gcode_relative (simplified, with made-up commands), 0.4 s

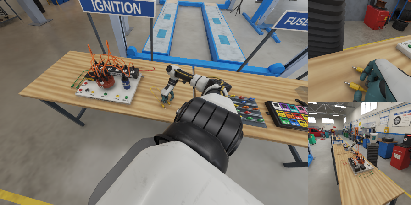R 241 -477 13, -37 14 -92, 35 94 0, 14, tips 17 27 106, 17 67 108, 6 44 74, -10 40 66, -21 39 59. Base. Head -50 55. Camera 46 -61 664, 35 -43 -83, -76 -64 1

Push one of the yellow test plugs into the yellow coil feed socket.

G91 G1 X-4.9 Y1.8 Z-15.7
